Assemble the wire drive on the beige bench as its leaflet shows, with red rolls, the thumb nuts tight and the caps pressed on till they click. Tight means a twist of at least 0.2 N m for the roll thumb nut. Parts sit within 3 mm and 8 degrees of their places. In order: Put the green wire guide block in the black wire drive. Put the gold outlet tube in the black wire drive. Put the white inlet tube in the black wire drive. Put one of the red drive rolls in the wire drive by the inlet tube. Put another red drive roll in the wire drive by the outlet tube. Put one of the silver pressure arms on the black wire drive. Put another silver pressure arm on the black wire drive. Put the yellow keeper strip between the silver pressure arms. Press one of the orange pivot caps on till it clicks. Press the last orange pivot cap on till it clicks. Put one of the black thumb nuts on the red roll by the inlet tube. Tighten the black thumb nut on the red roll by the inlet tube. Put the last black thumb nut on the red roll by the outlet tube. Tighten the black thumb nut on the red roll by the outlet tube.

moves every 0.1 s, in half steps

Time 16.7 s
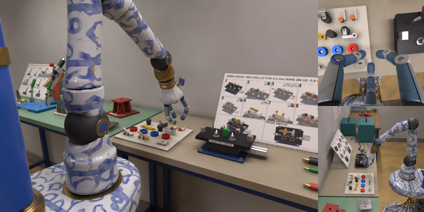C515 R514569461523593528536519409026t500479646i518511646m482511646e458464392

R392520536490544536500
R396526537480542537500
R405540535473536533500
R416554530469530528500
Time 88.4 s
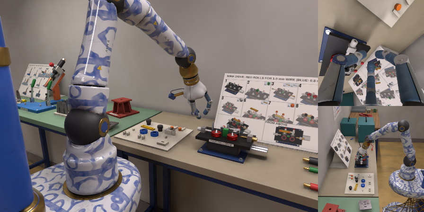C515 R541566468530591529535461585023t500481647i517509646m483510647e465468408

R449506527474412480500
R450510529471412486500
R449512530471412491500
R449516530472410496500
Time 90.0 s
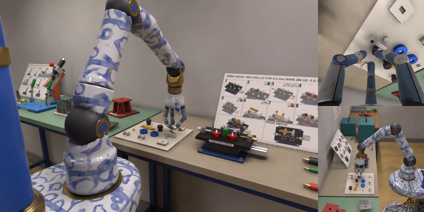C515 R516583481499599514409493541023t500481647i517509646m483510647e473474420

R502500466
R500508476500496500500
R499508487
R500502494
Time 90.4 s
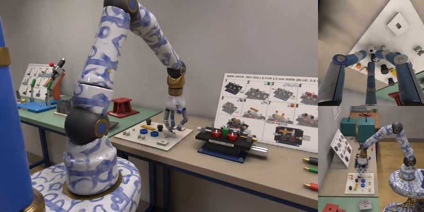C515 R516583475498599514408493538023t500481647i517509646m483510647e473473417

hold
R500500500
R500504500
R500518500500498500500
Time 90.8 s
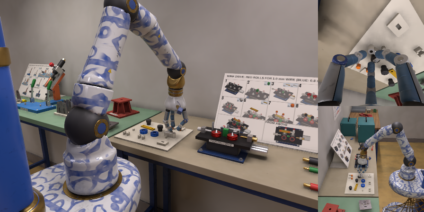C515 R516584475498599514408493537023t500481647i517509646m483510647e473473417

R501532499
R501532499500498500500
R499524499
R499514499
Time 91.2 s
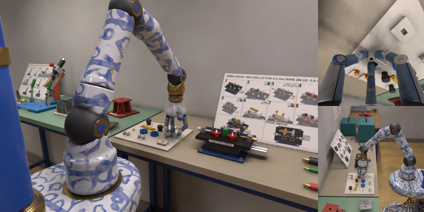C515 R516591474498599514407493536022t500481647i517509646m484510647e476475420

hold
hold
Rt500504500i498499501m503498500
Rt500506500i496498501m505497500
Ri496498500
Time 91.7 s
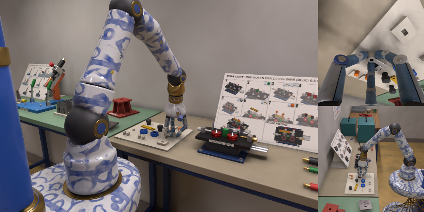C515 R516591474498599514407493536020t500483647i516509647m485509647e476475420

Rt500506500i495497500m505497500
Rt500502499i497499499m502498499
Rt500507496i490495495m510494494
Rt500513492i483490489m518490488
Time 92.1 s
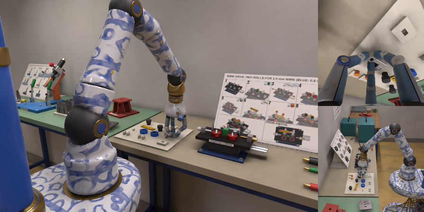C515 R516591474498599514407493536014t500486647i514508647m487508648e476475420

Rt500517491i478488486m522487485
Rm521488486
Rt500515492
hold
hold
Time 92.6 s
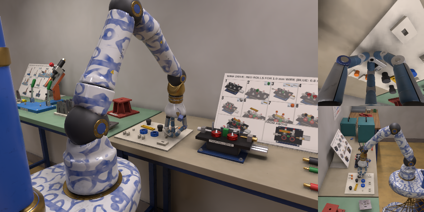C515 R516591474498599514407493536012t500488646i513507647m488507647e476475420

R500484500500502500500
R500468500500508500500
R503452497503532497500
R506444497506558495500
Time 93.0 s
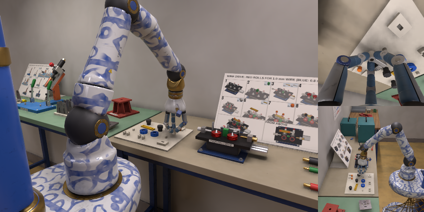C515 R516585474501599515412493547012t500488646i513507647m488507647e473473417

R512442495512574495500
R517446492517584498500
R523452490520590501500
R526456490521592505500
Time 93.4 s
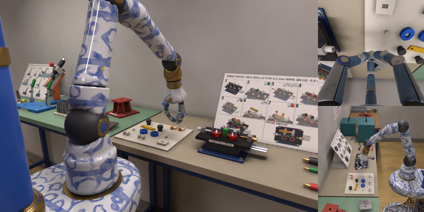C515 R520573473514596522455486588012t500488646i513507647m488507647e465468409

R532462490519590509500
R534468490521588514500m521489486
R536474489519588515500
R537476488516588518500
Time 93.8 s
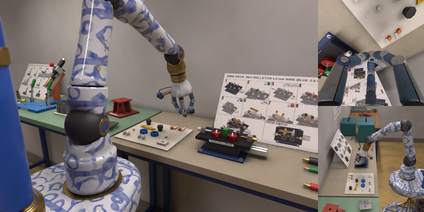C515 R528565471521594525521471593012t500488646i513507647m488507647e463467406

R540480488515590519500
R542484487512590522500e503508527
R545486487507588523500e506514543
R546490488502588523500e514518552
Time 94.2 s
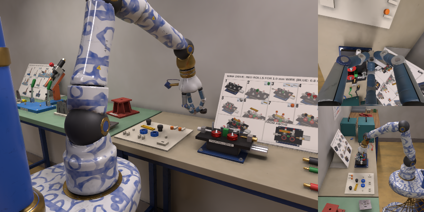C515 R537562467521596519579472555012t500488646i513508647m488507647e464469411

R550494487495590521500
R553498487489588518500
R556506487482586516500
R556514484478580514500
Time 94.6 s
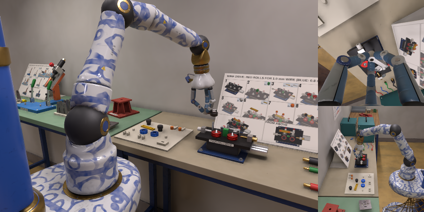C515 R546561464514599503599486502012t500488646i513508647m488507647e471477427

R542526489484560509500
R522532494490534504500
R507520496494514500500
hold
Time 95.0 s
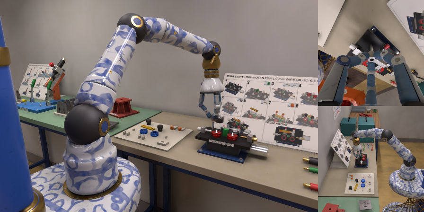C515 R554567462506599488593490465012t500488646i513508647m488507647e478486437

R500500500
hold
hold
R500502500
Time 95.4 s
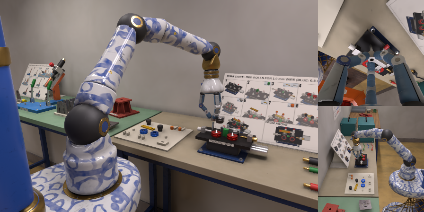C515 R554567462506599488593490465012t500488646i513508647m488507647e478486437

R500508497500498500500
R500510497
R500510500
R500510500
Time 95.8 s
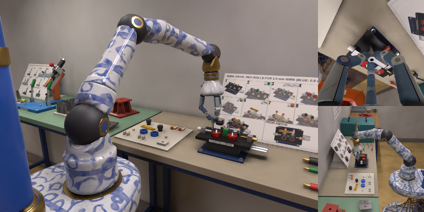C515 R554570462506599488594490466012t500488646i513508647m488507646e478486437

R500512500
R500510500
R500510500
R500510500
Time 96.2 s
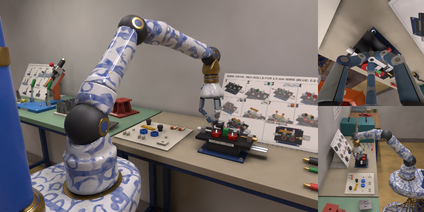C515 R554572462506599488594490466012t500488646i513508647m488507646e479487438

R500510500
R500510500
R500510500
R500510500
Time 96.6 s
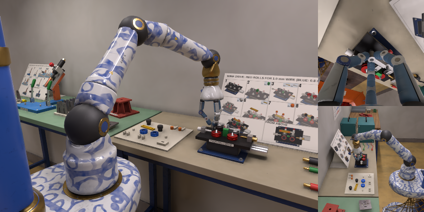C515 R554575462506599488594490466012t500488646i513508647m488507647e479488438

R500510500i479487486m521490487
R500510500
R500510500
R500510500
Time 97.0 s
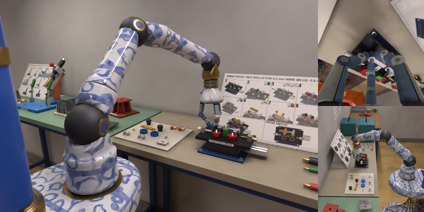C515 R554577461506599488594490466012t500488646i513508647m488508647e479488439

R500510500
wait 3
Rt500509496i487492493m513493493
Rt500501499i498499499m502499499
Rt500499500i501500500m499500500
Rt500498500i501501500m499501500
R500502500501500501500t500498500i501501500m499501500
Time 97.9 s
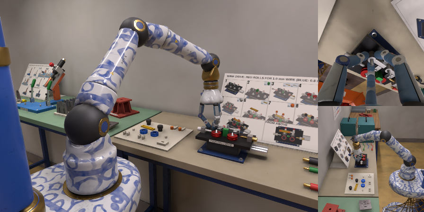C515 R554578462506599488594490466016t500486646i515509647m486508647e479489439

Rt500498500i502501500m499501500
Rt500498500i502501500m498502500
hold
Rm497502500
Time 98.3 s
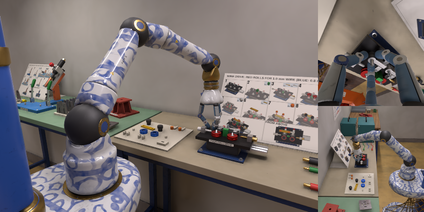C515 R554578462506599488594491466019t500484646i516510647m485509647e480489439

hold
Ri500499500
Rm498502500
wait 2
R500486500m498502501
R499470501501498499500t500497500i502501500m496503502
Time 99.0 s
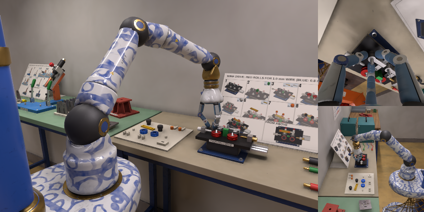C515 R554576462506599488594491466021t500483646i517509647m483511646e479488439

R484466509506498495500t500491500i506504500m492505501
R464468519515498492500t500489500i508505499m492504500
R435474535528496486500m495502499
R413480547541494479500
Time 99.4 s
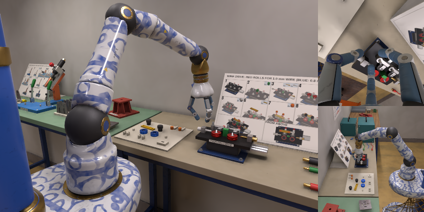C515 R544570468515599505594487467039t500473646i524513646m476514646e470480432

R400488553544492480500t500498500m499500500
R398496557540492485500
R399500559530492492500
R401504557518492500500
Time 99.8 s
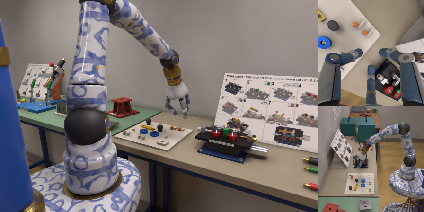C515 R525569480524592530594486469041t500472646i525514646m475514646e458469415

R399508561504492507500e467502505
R401512563491492514500e466514536
R402518564476492519500
R406524563468494521500
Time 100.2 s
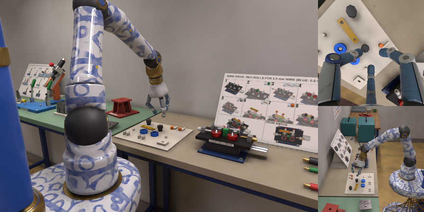C515 R500573495512597523597494475041t500471646i525514646m475514646e451472421

R413538559465496521500
R422550551464496519500
R449554533474496513500
R480548513488498508500
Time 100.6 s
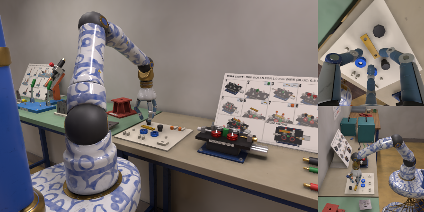C515 R485583504501600501598499478041t500471646i525514646m475514646e447484440

R496526501
hold
R500500500500500500500
hold
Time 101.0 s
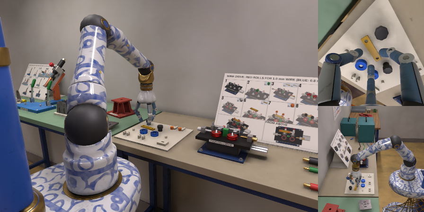C515 R485585504500600500598500478041t500471646i525514646m475514646e447486442

R503502500
R500516500
R499530501
R499532501
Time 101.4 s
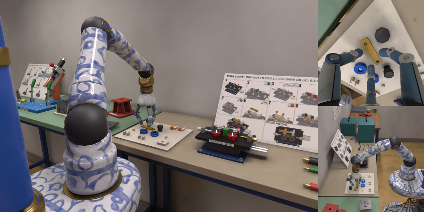C515 R485590505500600500598500478041t500471646i525514646m475514646e447487444

R500526500
R501514499
hold
hold
Rt500502500i498499500m502499500
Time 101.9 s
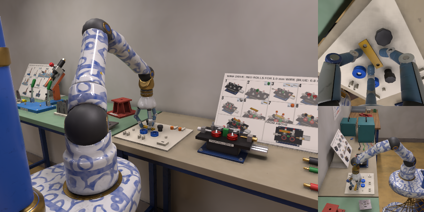C515 R485592504500600500598500478041t500471646i525514646m475514646e448488445

Rt500504500i497498500m504497500
Rt500504500i497498500
Rt500504500i496498500m504497500
Rt500504500m504498500
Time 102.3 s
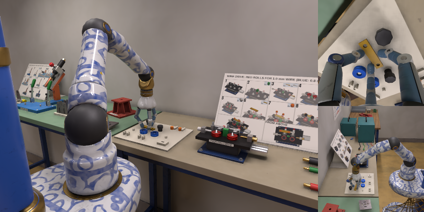C515 R485592504500600500598500478033t500476646i522512646m479512647e448488445

Rt500504500i496498500m504498500
Rt500504500m504498500
Rt500504500i497498500m504498500
Rt500504500i496498500m504498500
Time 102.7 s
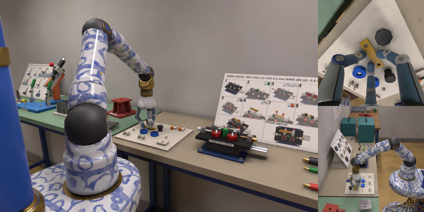C515 R485592504500600500598500478023t500481646i518510646m484509647e448488445

Rt500504500m505498500
Rt500505500i501501500m505497500
Rt500505500i501501500m505497500
Rt500505500m506497499
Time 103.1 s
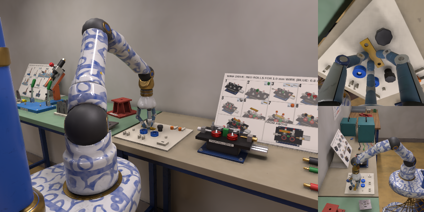C515 R485592504500600500598500478018t500486647i518510647m487507647e448488445

Rt500505500m506497499
Rt500505500m506497499
Rt500505500m506498500
R500502500t500505500m506498500
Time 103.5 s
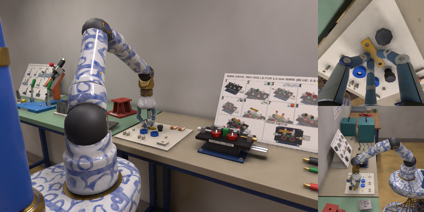C515 R485592504500600500598500479011t500491647i520512647m492504648e448488445

Rm502500499
Rt500504497i494496497m506498496
Rt500505496i491495496m508496494
Rt500507496i489493496m511495495
Rt500508496i489494496m511495494
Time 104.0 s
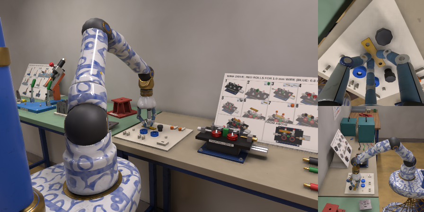C515 R485592504500600500598500479009t500492646i519511646m493503646e447488445

Rt500509496i488493496m512495494
hold
hold
R500488500
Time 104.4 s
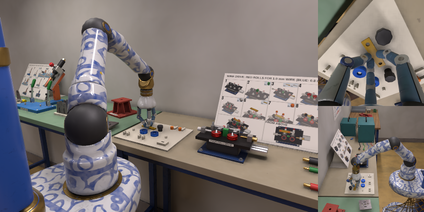C515 R485592504500600500598500479008t500493647i518511647m493502647e447488445

R501472499501500501500
R509446492509498498500t500507497i490494495m510496495
R521426484519498494500t500506498i491495496m508496496
R540418469527498489500
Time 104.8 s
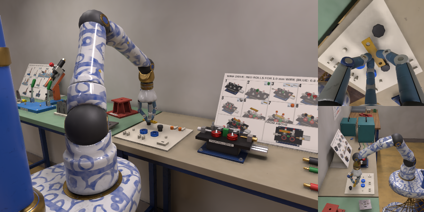C515 R487581503502600508598500479007t500493647i518511647m493503647e448481437

R560422456533496483500
R576434447531496480500t500506497m509496495
R587446441525496480500
R592458438517496480500t500507496i490494495m510495494
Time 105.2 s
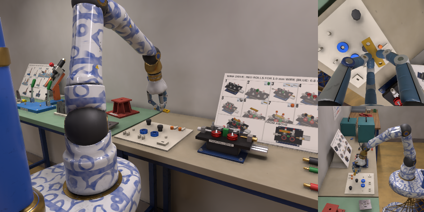C515 R503566492515594530598491481008t500493647i518511647m493503647e452469415

R594468437509496481500i489493494m511495493
R595476438498496486500i490494495m510495494
R598482438489496491500i489493495m511495494
R599488440482496498500t500508496i488493494m511494493
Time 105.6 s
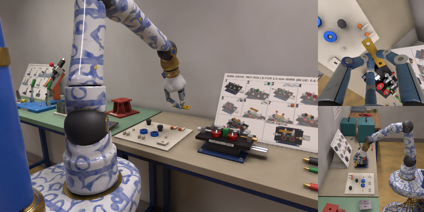C515 R524560478523592532597481485007t500493647i518511647m493503647e457467408

R599492440477496504500e530518554
R602498440474496513500
R601506441474494518500
R599518440476494521500
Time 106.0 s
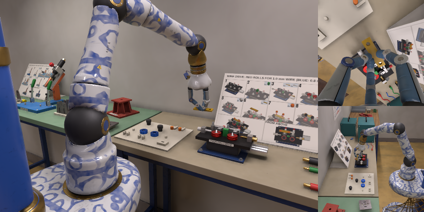C515 R546560464514598515599487492007t500493647i518511647m493503647e468473421

R591528445479496522500
R560536465486498515500
R529538482t500506496i490494495m510496494
R507522493499500501500t500505497i491495496m508496495
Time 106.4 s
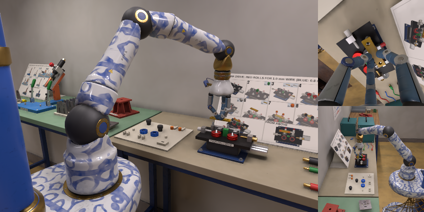C515 R559567456502600504600498495007t500493647i518511647m493503647e483483429

Rt500506497m509496495
R500500500
hold
R500500500t500505497
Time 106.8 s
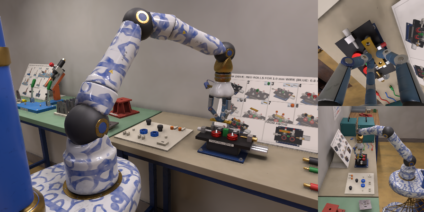C515 R559568455502600504600499495007t500493647i518511647m493503647e484483430

R499504499501500499500
R499508496503498497500
R499510496
R501510499
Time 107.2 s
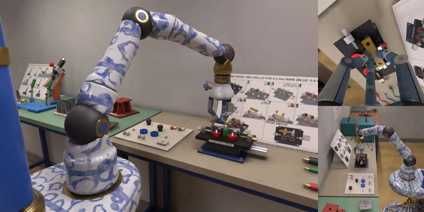C515 R559570455503600505600498496008t500493646i518511647m493503647e483483429

R500510500
R500510500
R500512500
R500512500
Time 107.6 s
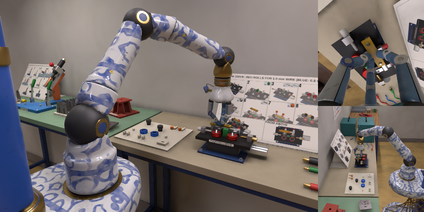C515 R559573455503600505600498496008t500493646i518511647m493503647e484483430

R500510500
R500506500
R500500500t500506497
Ri490494495
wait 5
Rt500503498i492495496m506498496
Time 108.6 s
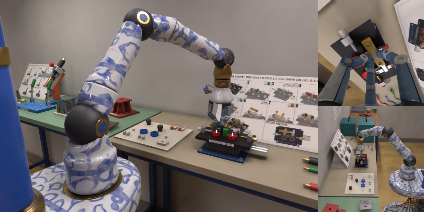C515 R559573455503600505600498496008t500493646i518511647m493503647e484484430

Rt500493500i497498498m496504499
Rt500484500i502501499m487509500
Rt500483500i504502499m485510500
Ri505503500m487508501
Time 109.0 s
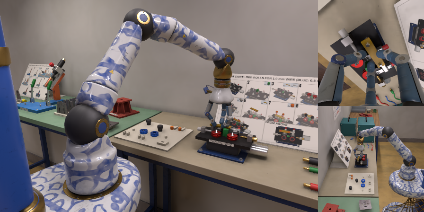C515 R559574455503600505600498496024t500480646i519511646m484509646e484484430

Ri503502500m494504500
hold
hold
hold
